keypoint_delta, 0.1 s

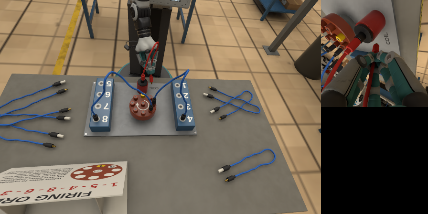R 26 621 606, 25 79 -57, 92 -1 38, 2, tips 0 -11 150, 8 -4 145, 6 6 151, -5 7 151, -9 -4 151. Base. Camera 1537, 10 84 54, 99 -12 0

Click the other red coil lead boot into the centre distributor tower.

R510490495479506502499506507t500520489i487505491m484481486r515479486l524509486 B500500500
